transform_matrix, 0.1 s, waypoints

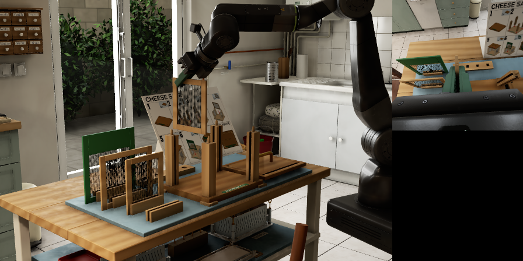R 399 512 361, 73 23 -65, 30 -95 0, 5. Base. Camera -988 1237 535, 85 -48 -20, -49 -87 0
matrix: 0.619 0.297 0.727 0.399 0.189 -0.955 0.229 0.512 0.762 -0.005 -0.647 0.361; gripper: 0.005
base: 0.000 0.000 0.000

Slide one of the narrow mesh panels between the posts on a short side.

matrix: 0.618 0.299 0.727 0.399 0.189 -0.954 0.231 0.512 0.763 -0.005 -0.646 0.355; gripper: 0.000
base: 0.001 0.000 0.001
